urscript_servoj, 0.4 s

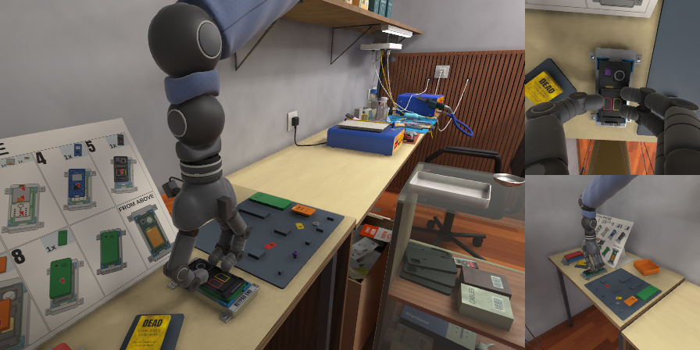R joints 93 -1 -116 104 -64 -4 -89, 568 187 813, 1 0 -100, 22 -98 0, 23, tips 0 -24 158, 15 21 160, -15 21 160. Torso joints 744. Camera 208 387 1150, 69 -62 -37, -67 -74 -2
servoj([1.6265, -0.0227, -2.0303, 1.8172, -1.1107, -0.0652, -1.5504])
rq_move(217)
set_thumb([0.000, -0.024, 0.158])
set_index([0.015, 0.021, 0.160])
set_middle([-0.015, 0.021, 0.160])
set_torso([0.744])

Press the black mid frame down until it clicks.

servoj([1.6179, -0.0233, -2.0368, 1.8097, -1.1058, -0.0714, -1.5568])
rq_move(215)
set_thumb([0.000, -0.023, 0.157])
set_index([0.015, 0.022, 0.160])
set_middle([-0.015, 0.022, 0.160])
